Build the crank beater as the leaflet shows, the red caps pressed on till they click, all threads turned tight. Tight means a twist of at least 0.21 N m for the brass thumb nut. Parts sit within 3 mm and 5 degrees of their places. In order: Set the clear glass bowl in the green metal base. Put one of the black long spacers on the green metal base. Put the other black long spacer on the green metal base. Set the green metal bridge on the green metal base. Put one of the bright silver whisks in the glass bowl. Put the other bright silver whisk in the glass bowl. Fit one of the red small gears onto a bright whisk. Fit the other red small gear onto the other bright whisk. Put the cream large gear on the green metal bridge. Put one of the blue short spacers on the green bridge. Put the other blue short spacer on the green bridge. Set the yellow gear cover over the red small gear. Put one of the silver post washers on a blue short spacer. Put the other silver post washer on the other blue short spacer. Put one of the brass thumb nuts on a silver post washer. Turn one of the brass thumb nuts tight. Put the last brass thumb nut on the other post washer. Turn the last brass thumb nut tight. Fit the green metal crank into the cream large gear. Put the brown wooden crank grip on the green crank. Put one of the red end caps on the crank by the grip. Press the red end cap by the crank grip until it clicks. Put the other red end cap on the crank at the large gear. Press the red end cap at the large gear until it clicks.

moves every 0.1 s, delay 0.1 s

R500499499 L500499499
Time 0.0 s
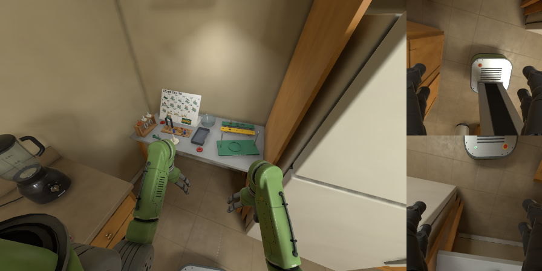C542 R548652306500600500401500512126t518426647i518574647m482574647r482426647e553617234 L466652330500600500599500488126t518574647i518426647m482426647r482574647e456616258 E507542

R500497499 L500497499
R500492499e500493500 L500492499e500493500
R500488499e500488500 L500488499e500488500
R500488499e500489500 L500489499e500489500
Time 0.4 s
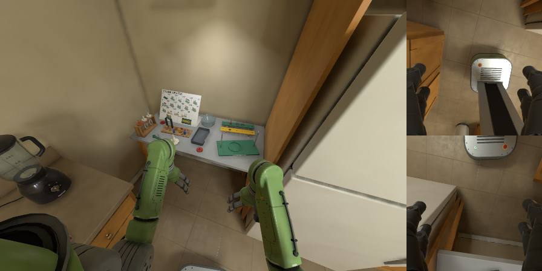C542 R548651306500600500401500512126t518426647i518574647m482574647r482426647e553617234 L466651330500600500599500488126t518574647i518426647m482426647r482574647e456616258 E507542

hold
L500499498
R500500499
hold
hold
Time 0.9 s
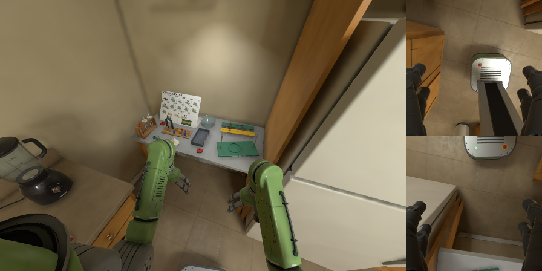C542 R548651306500600500401500512126t518426647i518574647m482574647r482426647e553616234 L466651330500600500599500488126t518574647i518426647m482426647r482574647e456615258 E507542

R503514500499496499500
R506530502498492498500
R508545505497488498500e500524505 Le500499500
R509551509498487498500e500523505 Le500498500
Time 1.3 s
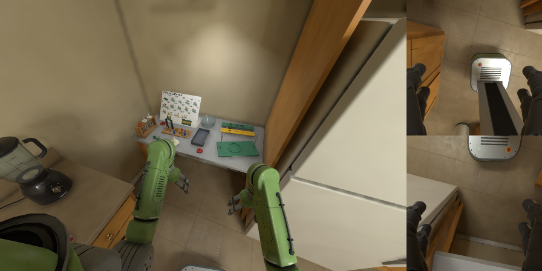C542 R550659307502600498400502505126t518426647i518574647m482574647r482426647e553620235 L466651330500600500599500488126t518574647i518426647m482426647r482574647e456615259 E507542

R507556511499487499500
R505556511501488501500
R503557511502489502500
R501556511503491502500
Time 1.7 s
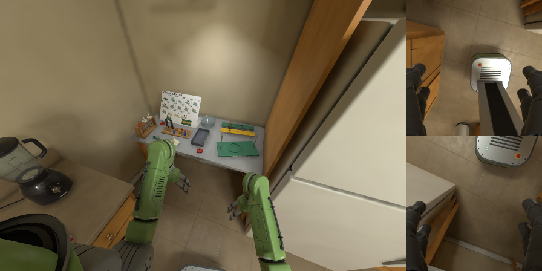C542 R553682311503600496401502487126t518426647i518574647m482574647r482426647e553630237 L466651330500600500599500488126t518574647i518426647m482426647r482574647e456615258 E507542

R500557510504493503500
R499557508505495503500
R500557504505497503500
R500558499504498502500
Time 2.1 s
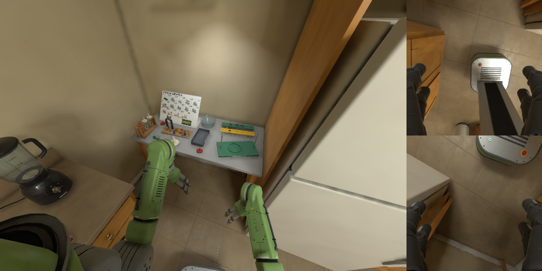C542 R553705316499600500403499478126t518426647i518574647m482574647r482426647e553639239 L466651330500600500599500488126t518574647i518426647m482426647r482574647e456615258 E507542

R501557492503499502500
R503556486502501501500
R505554480
R506551474500501499500
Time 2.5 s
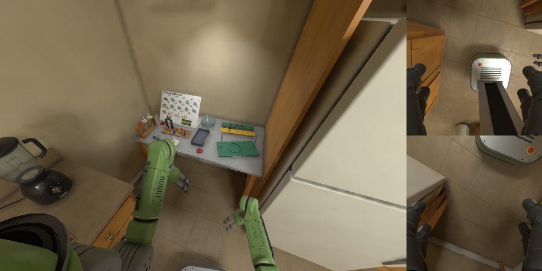C542 R553729313497600502403498477126t518426647i518574647m482574647r482426647e553644237 L466651330500600500599500488126t518574647i518426647m482426647r482574647e456615258 E507542

R507548467498501497500
R508544463497501496500
R509541459497501496500
R508538457496500496500
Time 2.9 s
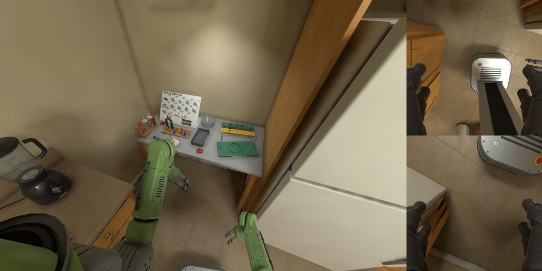C542 R557748300501600499402501478126t518426647i518574647m482574647r482426647e553647234 L466651330500600500599500488126t518574647i518426647m482426647r482574647e456615258 E507542

R507536455496500497500
R506534454496500497500
R506532451496499497500
R505529451496499497500
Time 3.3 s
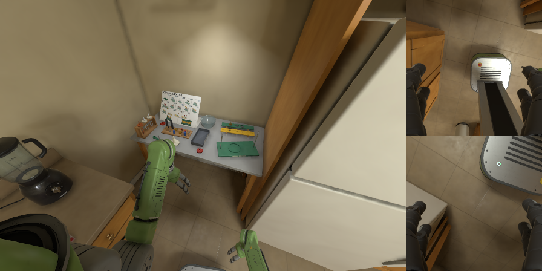C542 R560763281505600493403503478126t518426647i518574647m482574647r482426647e552648230 L466651330500600500599500488126t518574647i518426647m482426647r482574647e456615258 E507542

R504527449495499497500
R503525447495498497500
R503523446495498497500
R502521445495498498500
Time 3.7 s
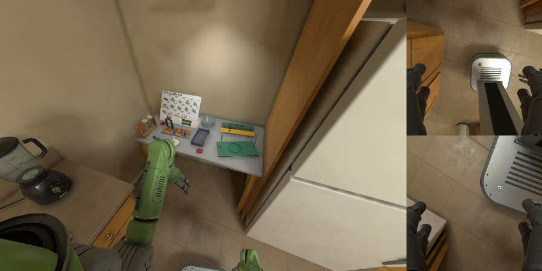C542 R561774260509599486403506475126t518426647i518574647m482574647r482426647e552649225 L466651330500600500599500488126t518574647i518426647m482426647r482574647e456615258 E507542

R501518445495498498500
R500515444495497498500e499498493
R500512443495496499500e499498494
R500510444495496499500
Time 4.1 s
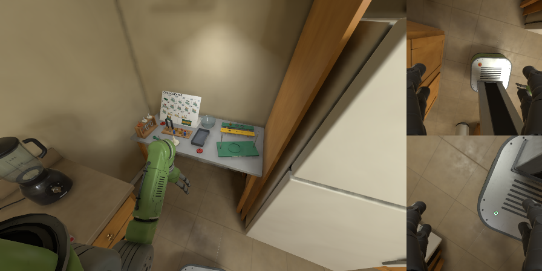C542 R562782238512597480404506471126t518426647i518574647m482574647r482426647e552650222 L466652330500600500599500488126t518574647i518426647m482426647r482574647e456615258 E507542

R500508443494496499500
R500505443494495499500
R499502442493494500500
R498500442493494500500
